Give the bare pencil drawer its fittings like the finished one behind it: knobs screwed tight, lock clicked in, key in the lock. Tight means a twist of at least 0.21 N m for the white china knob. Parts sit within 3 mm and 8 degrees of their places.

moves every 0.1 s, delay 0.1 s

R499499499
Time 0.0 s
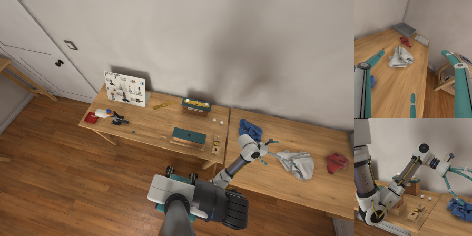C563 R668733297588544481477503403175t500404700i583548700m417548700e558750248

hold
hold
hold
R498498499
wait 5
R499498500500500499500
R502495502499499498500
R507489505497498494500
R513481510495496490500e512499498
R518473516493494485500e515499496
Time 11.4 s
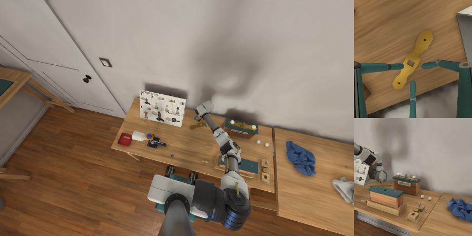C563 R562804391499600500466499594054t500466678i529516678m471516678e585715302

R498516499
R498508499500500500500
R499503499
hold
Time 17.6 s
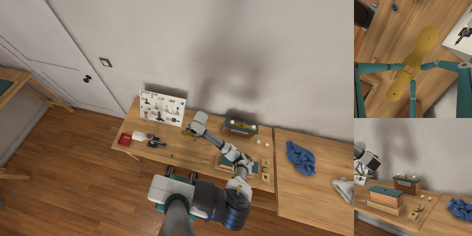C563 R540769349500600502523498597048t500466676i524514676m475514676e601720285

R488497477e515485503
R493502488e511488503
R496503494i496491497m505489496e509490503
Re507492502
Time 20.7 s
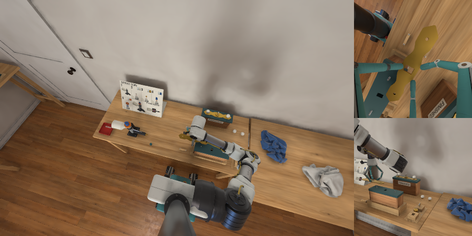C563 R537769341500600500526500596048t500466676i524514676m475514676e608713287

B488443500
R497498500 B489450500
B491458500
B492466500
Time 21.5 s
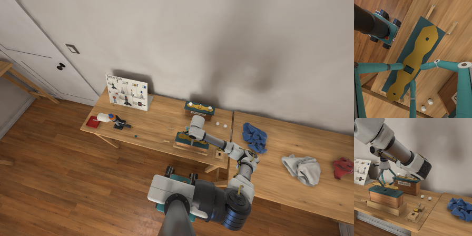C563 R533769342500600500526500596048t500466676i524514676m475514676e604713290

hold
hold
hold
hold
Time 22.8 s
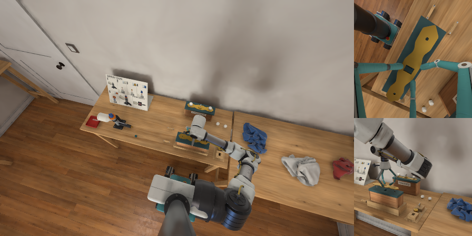C563 R536769341499600499527502596048t500466676i524514676m475514676e608712288

R499504500e505493502
R499505499499500500500
R499506499
R499506499
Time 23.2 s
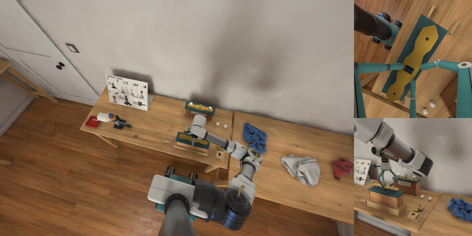C563 R537771341498600497527504596048t500466676i524514676m475514676e610710289

R498506499
R498506499
R498506499
R499506499
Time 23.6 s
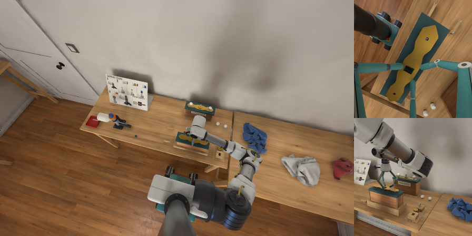C563 R536773341498600496527504596048t500466676i524514676m475514676e610711288

R499506499
R499506499
R499506499
hold
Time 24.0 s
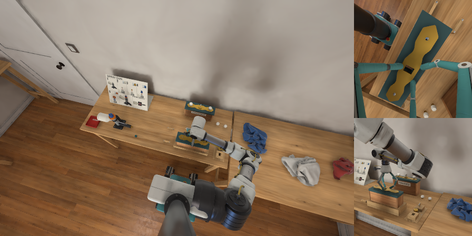C563 R536776341498600496527504596048t500466676i524514676m475514676e609712288

hold
hold
R499499500
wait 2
R499496499t500512496i497493498m503493498
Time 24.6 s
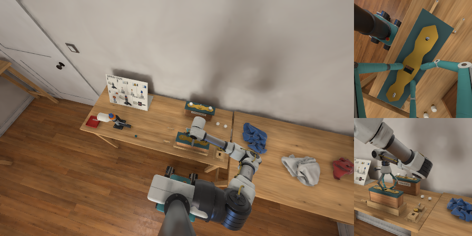C563 R537777341498600497527504596048t500465676i524514676m475514676e609712287

R499491499t500504499i499498500m501498500
R499483499t500499501i500500501m500500501
R499476499t500498504i501500504m499501504
R499470499t500495511i504503510m496503510e506484509
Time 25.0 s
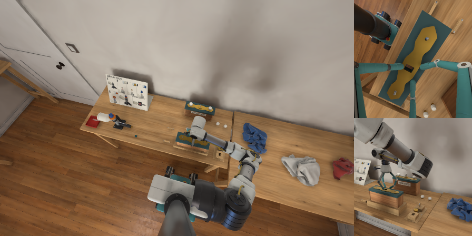C563 R537774341498600497527504596047t500466676i524513677m476514676e609712288

R499468499t500497509i505504508m495503509e510475513
R498474499i505503505m495503505e510476512
Rt500501501i503502501
Rm498501500
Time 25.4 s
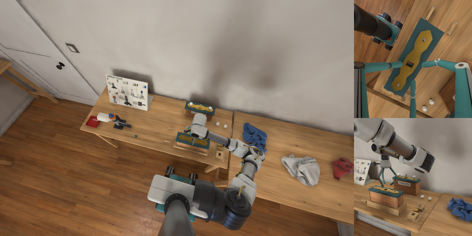C563 R537766341498600497527504596059t500462686i530517686m470517686e612706291

Ri501501500
Ri501501500
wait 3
R500499499
hold
hold
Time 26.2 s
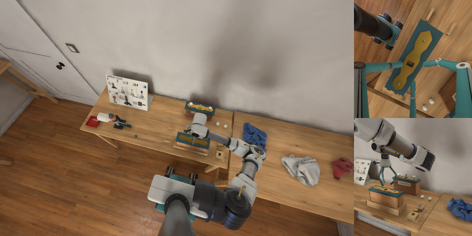C563 R536765341498600496527504596061t500463686i532518686m468518686e612704292

hold
hold
Rt500497502i503502502m497502502
Rt500484508i514508509m485509509
Rt500467513i528516514m471517514
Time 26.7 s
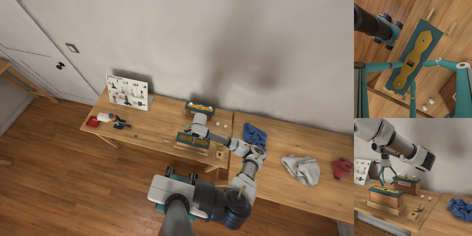C563 R537765341498600496527504596063t500462687i533519686m468519686e612704292

Rt500454511i540523511m459523511
Rt500461504i535520504m465520504
Ri521512499
Rt500491499
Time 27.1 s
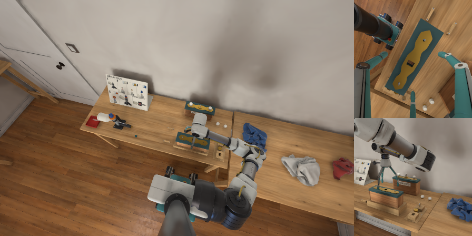C563 R537765341498600496527504596171t500408700i579546700m420546700e612704292

hold
Rt500499500
R502494502500495500500t500507500i495497500m505497500
R509485507501486500500t500512500i490494500m510495500
R521483516501473500500t500511500i490494500m510495500
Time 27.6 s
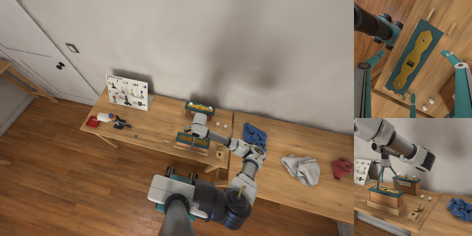C563 R537764341498600496526504596175t500406700i582547700m418547700e612704292

R535489526501459501500t500511500i490494500m509495500
R545500534501449501500t500511500i490494500m509494500
R550510537502441501500t500511500i490494500m509494500
R549516536502437501500t500511500i490494500m509495500
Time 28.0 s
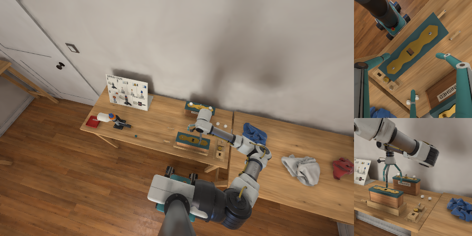C563 R546761348499600497490503599144t500422700i567539700m432540700e617697292

R547519534502435501500t500511500i490494500m509495500
R545521533502435501500t500511500i490494500m509495500
R543523532502435501500t500511500i490494500m509495500e507485501
R541524531502434500500t500511500i490494500m510494500
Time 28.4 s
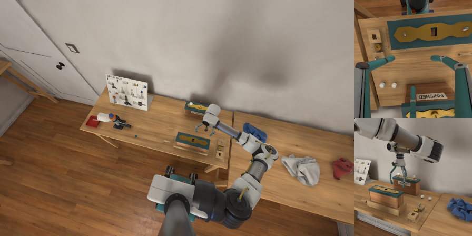C563 R561767359499600497429501571115t500437700i554531700m443533700e621692291

R541524530502434500500t500511500i490494500m510494500
R541526530502434500500t500511500i489494500m510494500
R542527531502434500500t500512500i489494500m510494500
R543530532502434500500t500512500i489494500m510494500
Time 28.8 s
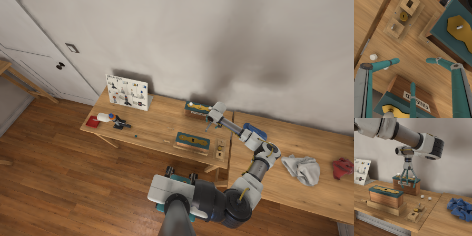C563 R575775369499600498400499508086t500451700i541523700m456525700e622688292

R544532533502434500500t500511500i495498500m510494500
R545534533502437500500t500506500i495498500m505497500
R544535532502442499500m505497500e480504519
R539534529502453499500t500504499i495497499m505497499e477506519
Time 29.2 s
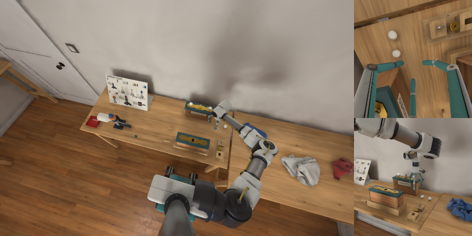C563 R588785379499600499419498442061t500465700i532519700m467519700e618688296

R533531524502468499500t500501500i499499500m503499500
R524526517501481499500
R515521510t500498500
R507514505
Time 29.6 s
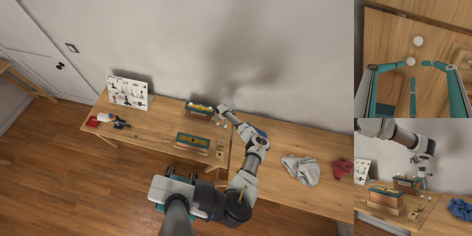C563 R600796387499600499449499414055t500466700i529517699m471517700e611690302

R503508502
hold
hold
hold
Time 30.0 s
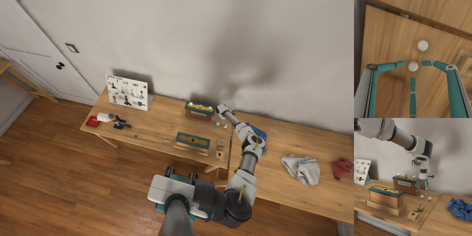C563 R602800389500600500452500412056t500465699i529517700m471517700e608692303

hold
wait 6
R498503498t500505500i496497500m505497500
R497507498501499500500
R497513498t500505500i496497500m505497500
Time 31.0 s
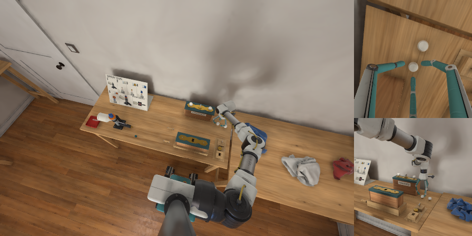C563 R602801389500600500452500412051t500468699i527516700m473516700e608692303

R497515498t500505500i495498500m505497500
R498513499500500500500t500505500i495498500m505497500
R498508500t500505500i495498500m505497500
Rt500505500i496497500m505497500
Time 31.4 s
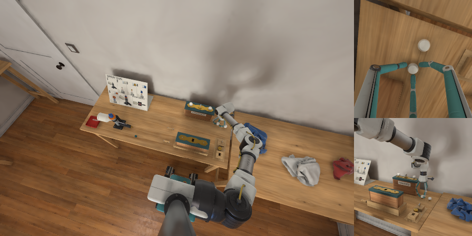C563 R602805389500600500453500412039t500474699i522513700m479513700e606695304

R499501499t500505500i496497500m505497500
Rt500505500i496497500m505497500
Rt500503499i495498498m505497498
Rt500511496i485492494m515491494
Rt500518493i476487490m524486489
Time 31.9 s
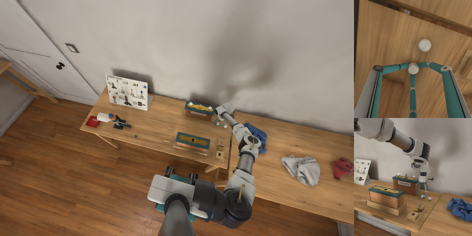C563 R602806389500600500453500412030t500479700i519511700m483510700e605695304

Rt500520493i473485489m526485488
Rm526485489
Rt500518494
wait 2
R498486496500499500500
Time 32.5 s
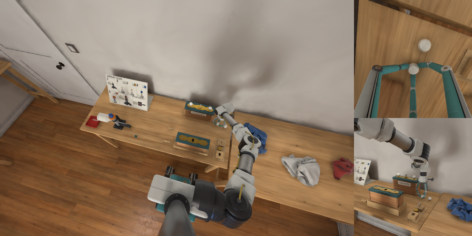C563 R602806389500600500453500412027t500481698i518510699m484510699e605695304

R497473493500496500500
R490457487500490500500
R480447480500482500500e536473483
R465442473500474500500e536470482
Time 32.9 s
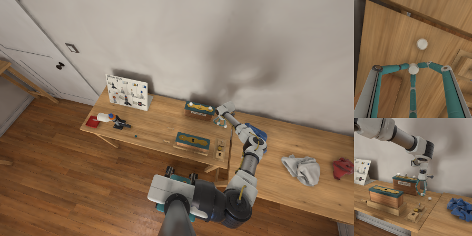C563 R601800387500600500456500410027t500481698i518510699m484510699e610692301

R453442468500468500500e531470484
R443446464500463500500
R437451463499460500500
R433456463499457500500
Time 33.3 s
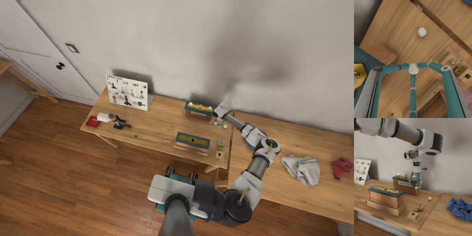C563 R588783379500600501486501401027t500481698i518510699m484510699e620683296

R431460463499455500500
R428464464499454500500
R426467463499454500500i473486489m526486489
R425470463499455500500e486487519
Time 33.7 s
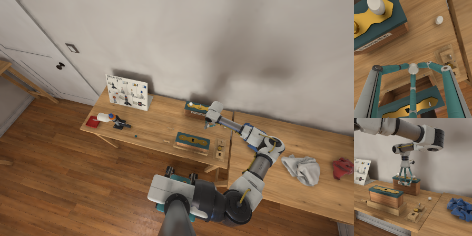C563 R565769367500600501539501408027t500481698i518510699m484510699e622678297

R424474463499456500500e482488522
R423477464500458500500
R423481464500461500500
R426486466499465500500
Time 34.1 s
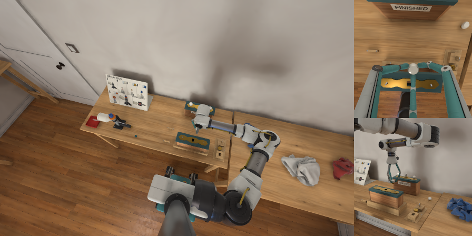C563 R541761356500600501577500436027t500481698i518510699m484510699e616675304

R431492468499471500500
R441500473499479500500
R453506478500486500500
R468511485
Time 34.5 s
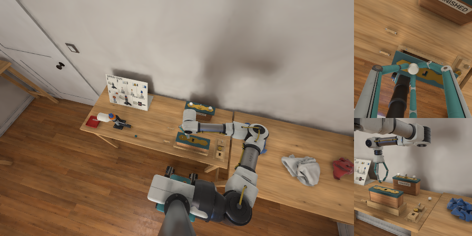C563 R521759347501600500592500462027t500481698i518510699m484510699e606674313

R481513491500497501500
R491511495
hold
Ri472487489
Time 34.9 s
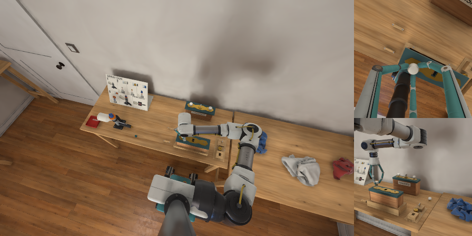C563 R515763344500600500594500466027t500481698i518510699m484510699e601678315

hold
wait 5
R499500500
hold
hold
